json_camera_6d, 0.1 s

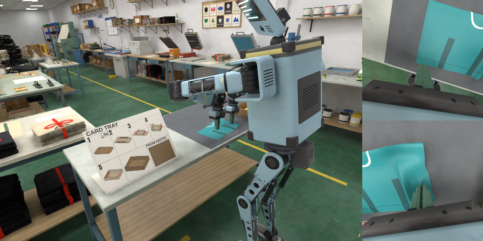R 367 8 1595, -1 94 34, 68 -25 69, 4. L 228 45 1378, 5 92 38, 68 -31 67, 0. Base. Camera 1474, -5 -92 -40
{"right": {"position": [0.367, 0.008, 1.595], "rotation": [-0.735, -0.239, 0.635, 0.678, -0.246, 0.693], "gripper": 0.004}, "left": {"position": [0.228, 0.045, 1.378], "rotation": [-0.734, -0.226, 0.640, 0.678, -0.307, 0.669], "gripper": 0.000}, "base": [0.000, 0.000, 0.000]}

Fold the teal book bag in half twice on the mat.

{"right": {"position": [0.364, -0.015, 1.583], "rotation": [-0.735, -0.237, 0.635, 0.678, -0.272, 0.683], "gripper": 0.000}, "left": {"position": [0.228, 0.044, 1.378], "rotation": [-0.734, -0.226, 0.640, 0.677, -0.307, 0.668], "gripper": 0.000}, "base": [0.000, 0.000, 0.000]}
